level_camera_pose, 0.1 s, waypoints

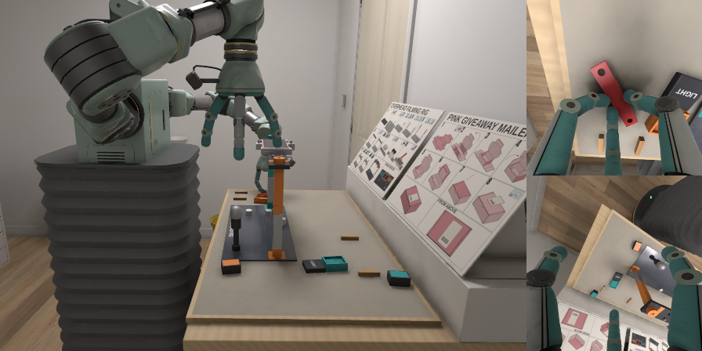R -40 120 687, 0 100 0, -2 0 100, 142, tips 0 -80 147, 70 40 147, -70 40 147. L 26 428 1388, 0 100 0, 58 0 -81, 19, tips 0 24 146, 12 -9 144, -11 -10 145. Base. Camera 455, 0 25 97, 100 -1 0
R490530422500600500498500600142t500500500i500500500m500500500 L506607597500600500558500419019t500500500i500500500m500500500 B500500500

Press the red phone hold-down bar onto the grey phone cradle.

Ri501500500 L506607597500600500558500418004t500488496i496504497m508510495
